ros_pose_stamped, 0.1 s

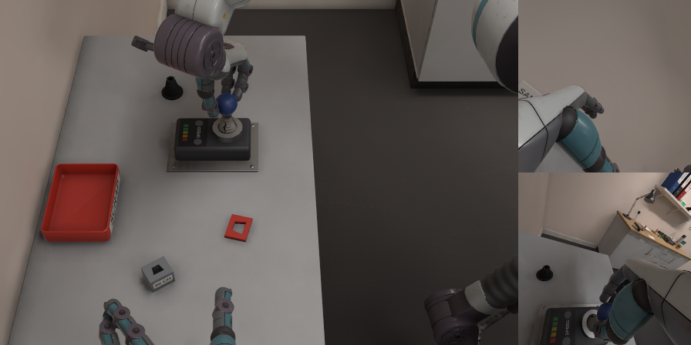R 544 -397 134, 1 -1 -100, -65 -76 0, 37, tips 21 26 153, 29 83 155, 6 84 155. L 677 99 271, 15 -99 -6, -96 -13 -25, 119, tips 21 13 152, 30 -130 154, 6 -130 154. Camera 639 527 1050, -11 -62 -78, -98 18 0
right_pose: {position: {x: 0.5442, y: -0.3969, z: 0.1335}, orientation: {x: 0.939, y: -0.345, z: 0.004, w: 0.002}}
right_gripper: {position: 0.0369}
right_thumb: {thumb_x: 0.0213, thumb_y: 0.0262, thumb_z: 0.1534}
right_index: {index_x: 0.0294, index_y: 0.0827, index_z: 0.1547}
right_middle: {middle_x: 0.0060, middle_y: 0.0844, middle_z: 0.1550}
left_pose: {position: {x: 0.6769, y: 0.0989, z: 0.2712}, orientation: {x: 0.488, y: -0.542, z: 0.570, w: 0.379}}
left_gripper: {position: 0.1190}
left_thumb: {thumb_x: 0.0214, thumb_y: 0.0135, thumb_z: 0.1519}
left_index: {index_x: 0.0299, index_y: -0.1296, index_z: 0.1536}
left_middle: {middle_x: 0.0058, middle_y: -0.1301, middle_z: 0.1545}

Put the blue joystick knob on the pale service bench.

right_pose: {position: {x: 0.5442, y: -0.3969, z: 0.1334}, orientation: {x: 0.939, y: -0.345, z: 0.004, w: 0.002}}
right_gripper: {position: 0.0352}
right_thumb: {thumb_x: 0.0213, thumb_y: 0.0260, thumb_z: 0.1532}
right_index: {index_x: 0.0294, index_y: 0.0777, index_z: 0.1547}
right_middle: {middle_x: 0.0061, middle_y: 0.0847, middle_z: 0.1547}
